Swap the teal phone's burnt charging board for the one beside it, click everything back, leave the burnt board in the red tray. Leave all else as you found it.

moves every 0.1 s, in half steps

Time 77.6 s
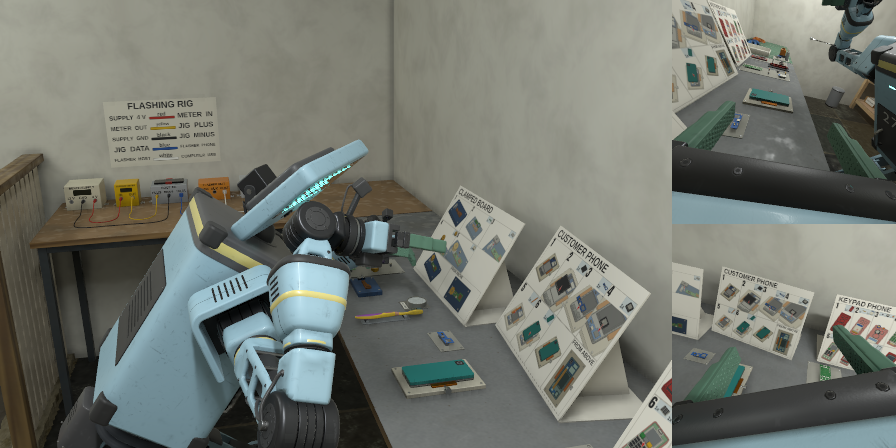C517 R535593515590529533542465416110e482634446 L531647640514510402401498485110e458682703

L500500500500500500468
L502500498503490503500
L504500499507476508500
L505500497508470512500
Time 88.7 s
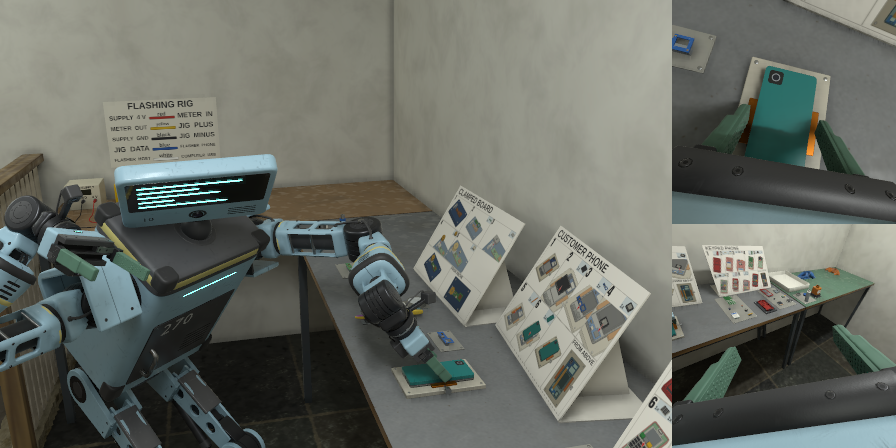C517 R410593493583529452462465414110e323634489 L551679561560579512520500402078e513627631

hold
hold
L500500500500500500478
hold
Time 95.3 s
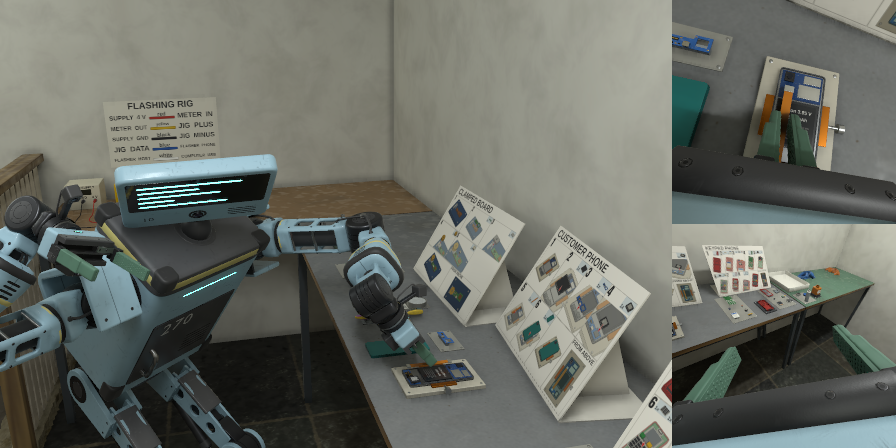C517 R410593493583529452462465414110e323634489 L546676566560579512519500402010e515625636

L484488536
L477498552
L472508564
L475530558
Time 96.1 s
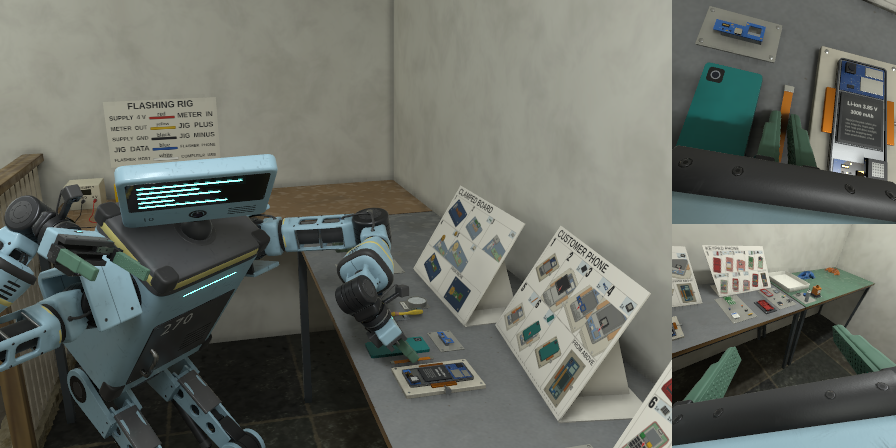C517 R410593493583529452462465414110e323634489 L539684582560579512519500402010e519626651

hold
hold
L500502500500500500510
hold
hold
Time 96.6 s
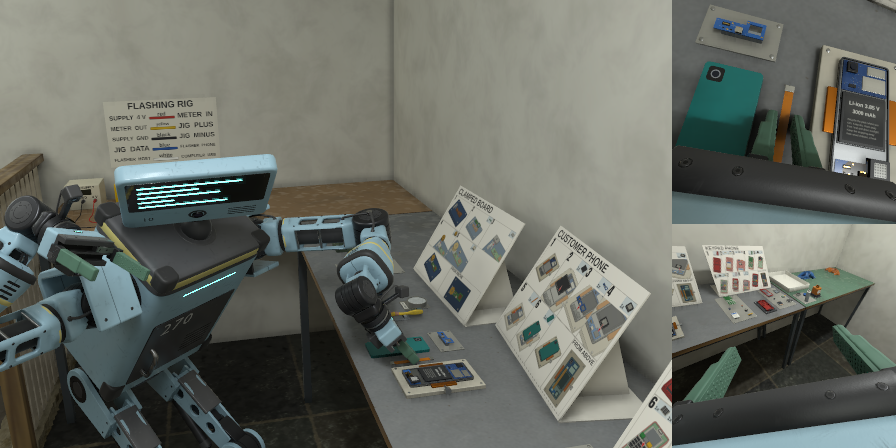C517 R410593493583529452462465414110e323634489 L539684582560579512519500402020e519627651

hold
L500494498
L500484498
L501470488500500500511
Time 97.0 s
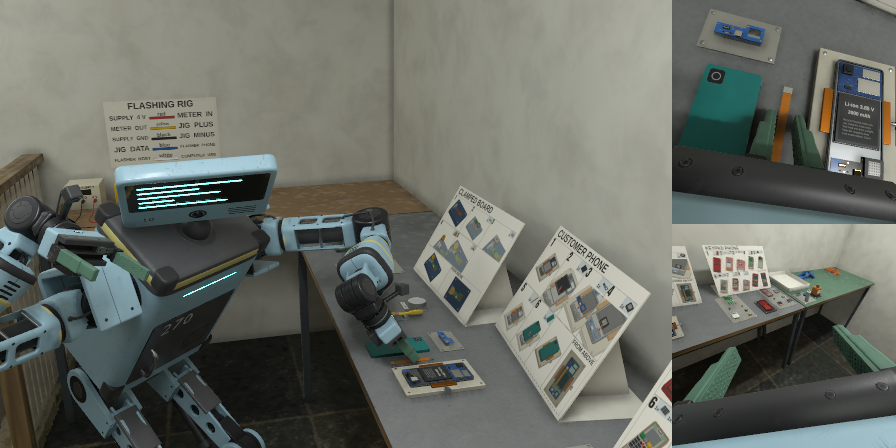C517 R410593493583529452462465414110e323634489 L539681582560579512519500402020e519626651

L498456471
L496458450
L496474432
L496492423
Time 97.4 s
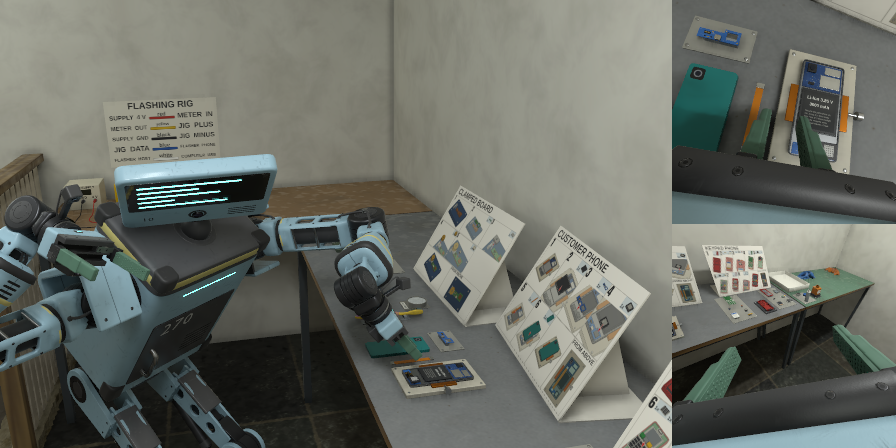C517 R410593493582529452462465414110e323634489 L538674570560579512519500402031e516623641

L496498422
L497498430
L496496442
L498502463
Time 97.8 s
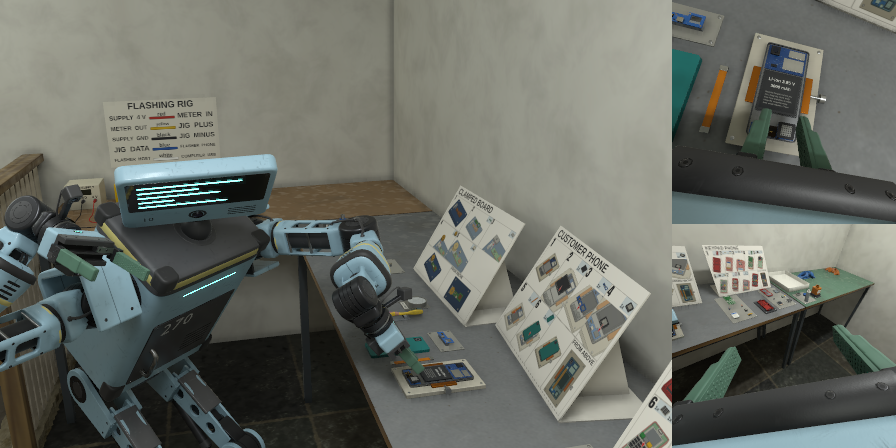C517 R410593493582529452462465414110e323634489 L537674555560579512519500402031e511624627

L499512484
L501514496
L500508500
hold
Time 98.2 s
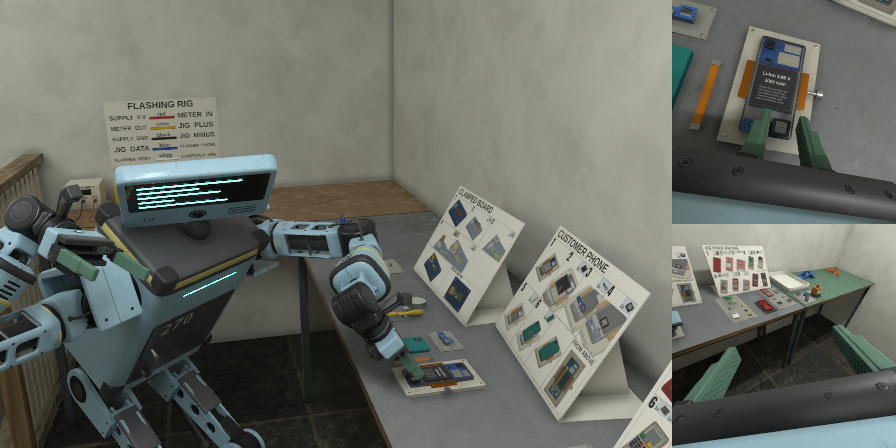C517 R410593493583529452462465414110e323634489 L537676554561579512519500402031e510626624

hold
hold
L502508500
L502514500
L500516500
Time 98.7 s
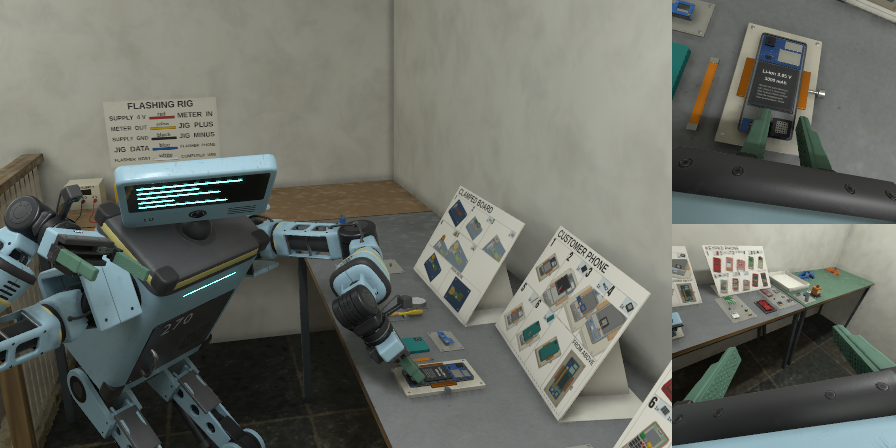C517 R410593493583529452462465414110e323634489 L538678554560579512519500402031e510626625

L500512500
L500508500
hold
hold
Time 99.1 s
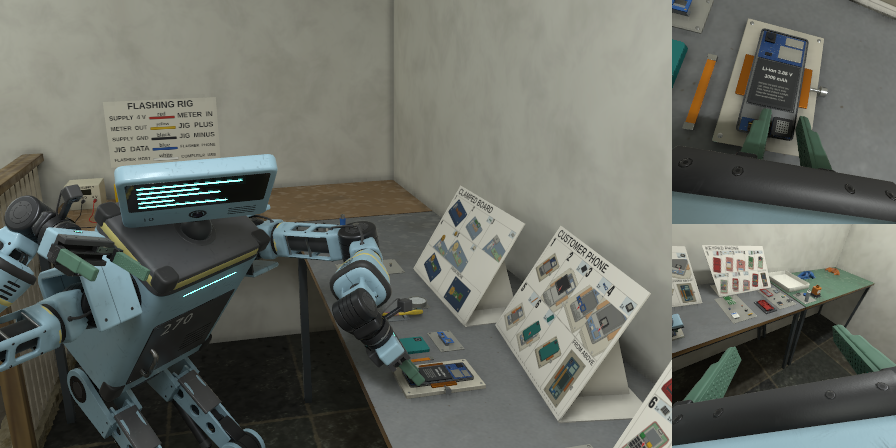C517 R410593493583529452462465414110e323634489 L538679554560579512519500402031e510627625

L500500500500500500480
hold
hold
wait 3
L500494500
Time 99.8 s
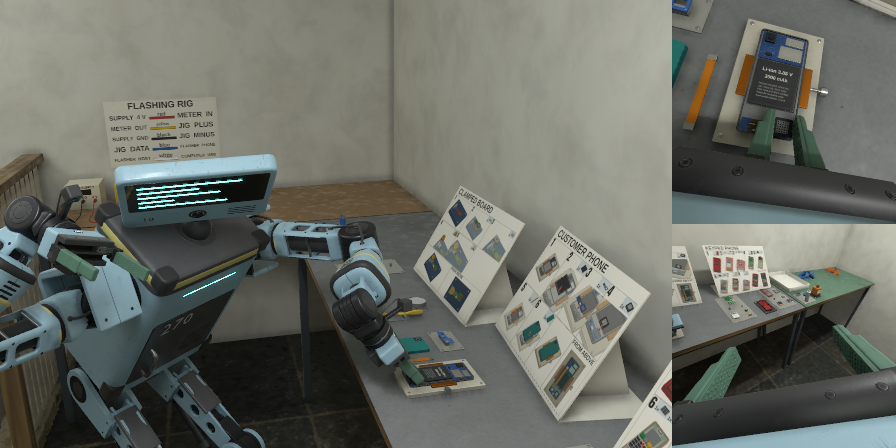C517 R410593493583529452462465414110e323634489 L538679554560579512519500402022e510627625

L500488500
L500480500
L499480496
L500484480
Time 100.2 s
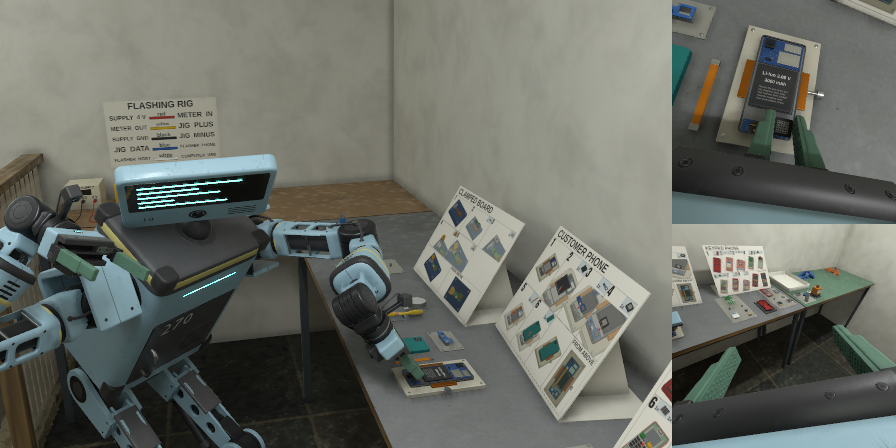C517 R410593493583529452462465414110e323634489 L538676554560579512519500402022e510626624

L500492461
L500500441
L500510431
L501530437
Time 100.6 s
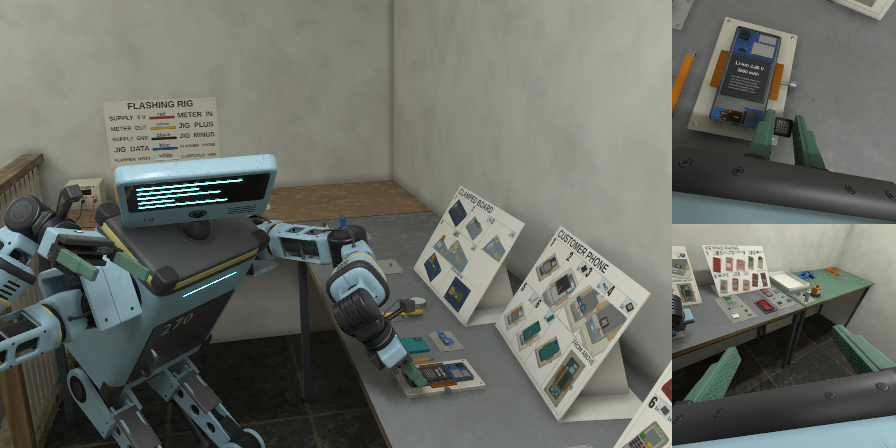C517 R410593493582529452462465414110e323634489 L538676542560579512519501402022e502627613

L500548451
L501542474
L502526490
L500510498
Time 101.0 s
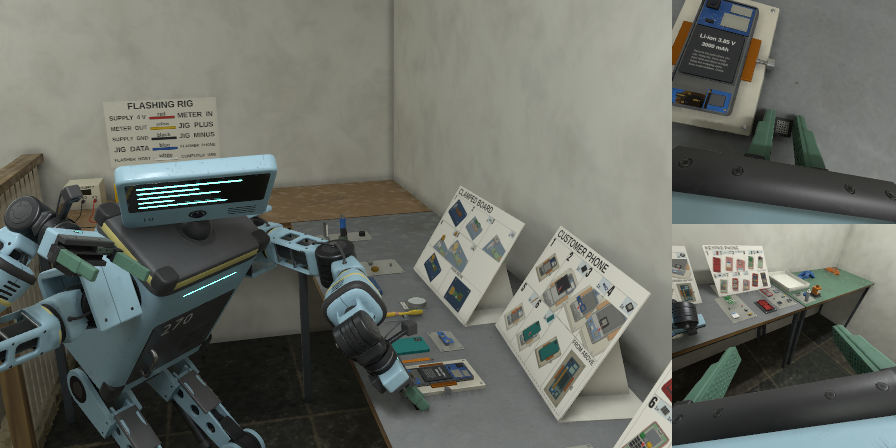C517 R410593493582529452462465414110e323634489 L538684535561579512519500402022e496633605

hold
hold
L500504500500500502510
L500504500500500502509
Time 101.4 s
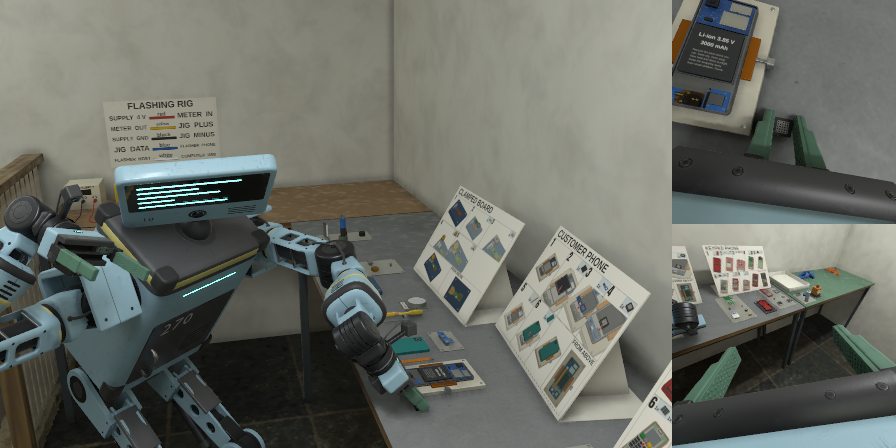C517 R410593493583529452462465414110e323634489 L538684535561579511519500402029e496633606

hold
L500504500
hold
L500492500
L499480504502500500486
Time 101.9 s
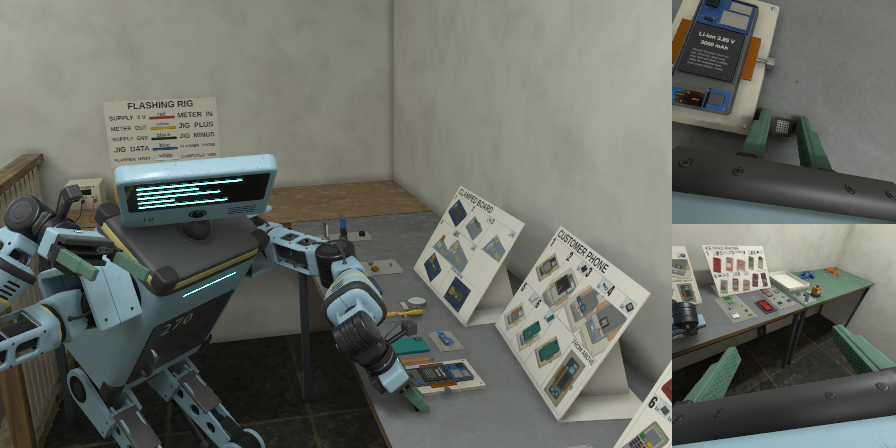C517 R410593493583529452462465414110e323634489 L538683535560579511519500402031e496633606

L497462524
L494452550
L492464574e555460577
L492484586
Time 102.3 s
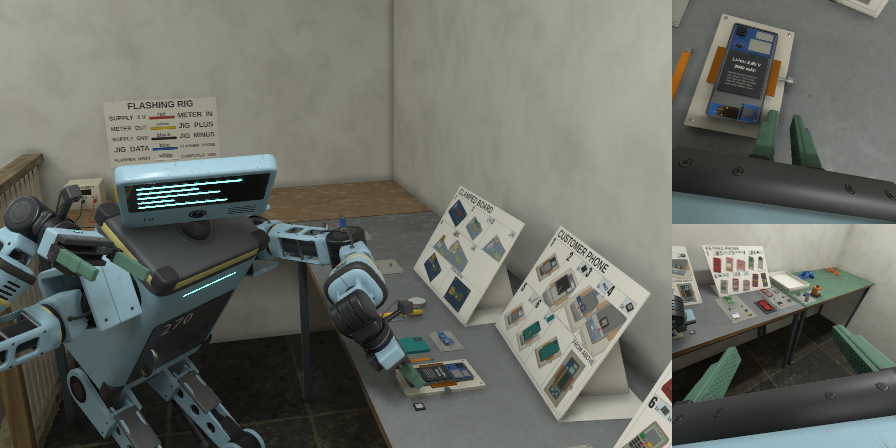C517 R410593493583529452462465414110e323634489 L537675545561579511519500402017e504626616

L492496578
L493502560
L495508534
L498514512
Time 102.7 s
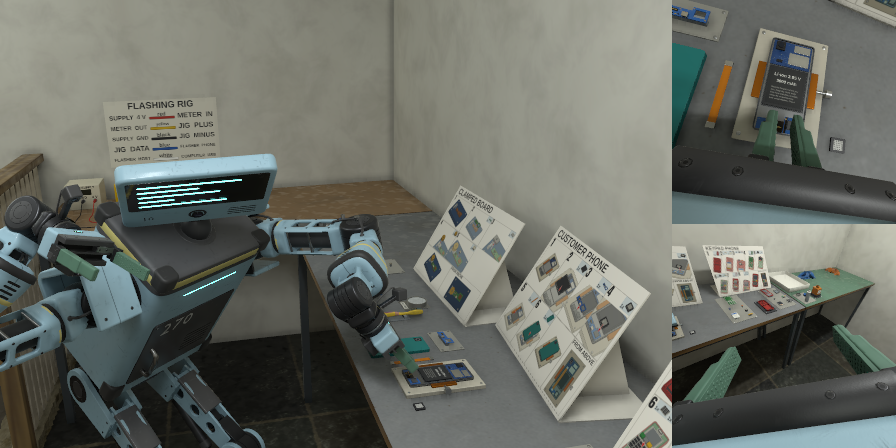C517 R410593493583529452462465414110e323634489 L535675558561579512519500402017e511624628

L500512502
hold
hold
L500508500
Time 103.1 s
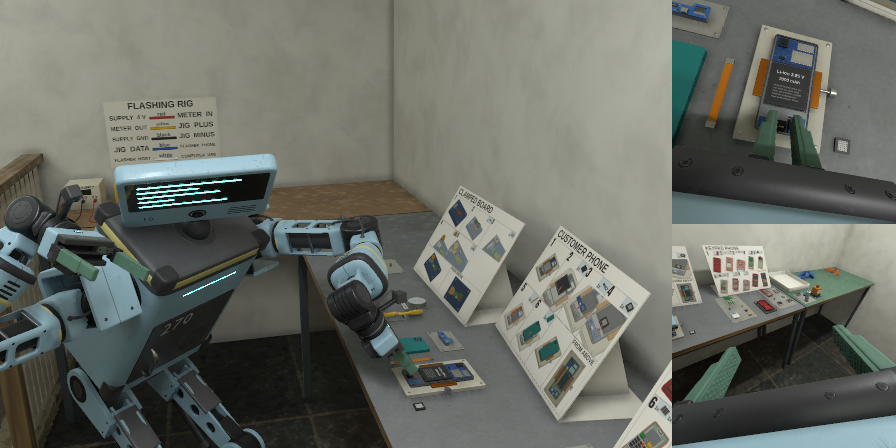C517 R410593493583529452462465414110e323634489 L535677558560579512519500402017e512625628

L500516498500498500500
L500518498
L500514500
L500508500
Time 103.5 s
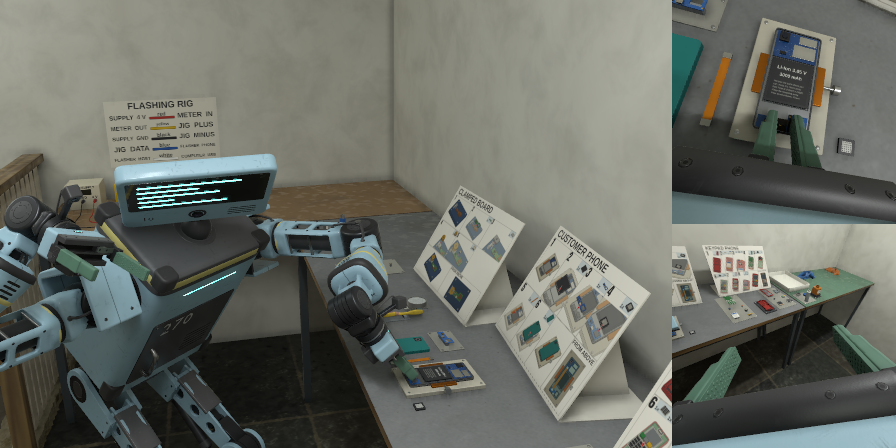C517 R410593493583529452462465414110e323634489 L535679558560579512520500402017e511626628

hold
hold
L500506500500500500483
hold
hold
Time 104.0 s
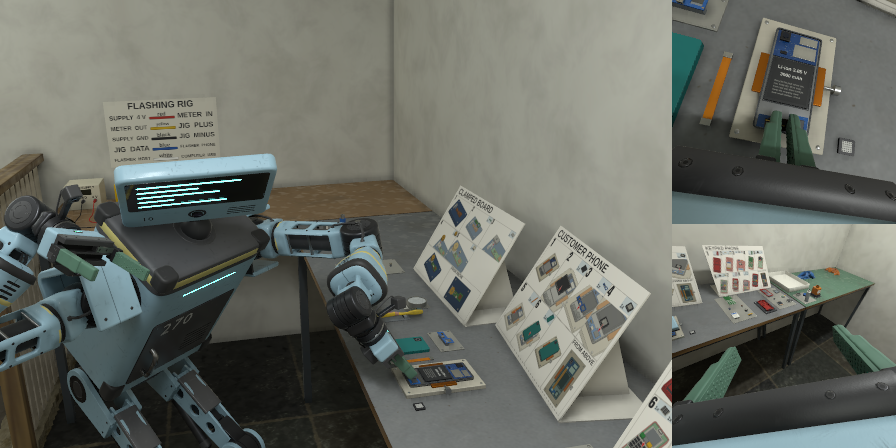C517 R410593493583529452462465414110e323634489 L535680558561578512520500402008e511627628

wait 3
L500500500
L500494500
L502484500
L502474502
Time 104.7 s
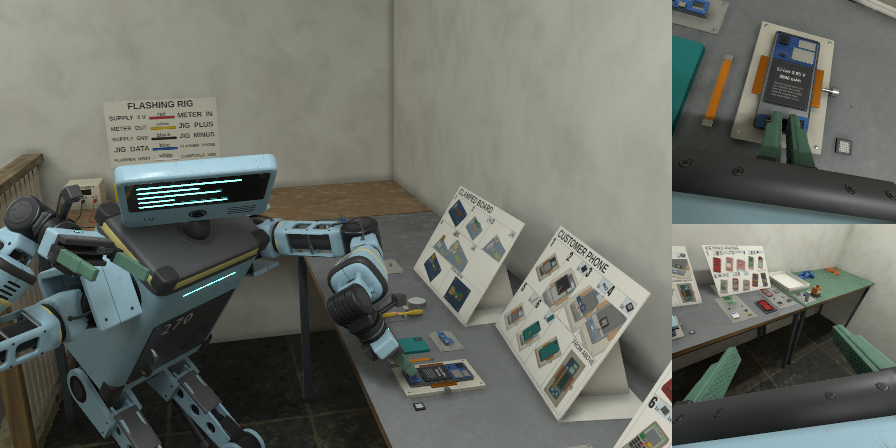C517 R410593493583529452462465414110e323634489 L535677558561579512520500402007e511626628

L501464515
L504458531
L509454561
L512456586
